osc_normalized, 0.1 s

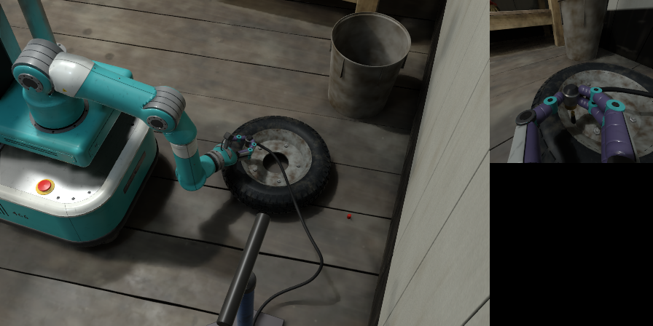R 488 221 137, 41 87 -27, 91 -42 0, 17, tips 0 -16 121, 10 16 123, -10 14 123. Camera 807 -729 1482, -18 54 -82, 95 32 0

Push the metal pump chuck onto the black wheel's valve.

[0.000, 0.000, -0.019, -0.012, -0.045, -0.001, 0.95, 0.000, 0.000, 0.000, 0.000, 0.000, 0.000, 0.000, 0.000, 0.000]
